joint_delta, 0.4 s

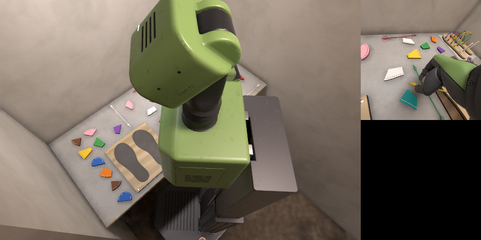R joints -40 37 99 -61 124, 180 -440 54, 17 15 -97, -11 -98 -17, 9, tips 15 30 124, 16 63 125, 7 44 75, -10 40 66. Torso joints 916. Base. Camera 81 219 1105, 1 -49 -87, -100 -4 1

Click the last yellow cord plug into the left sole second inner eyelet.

R506493490500495499t500502500i500500500m500500499r500500499 B500500500
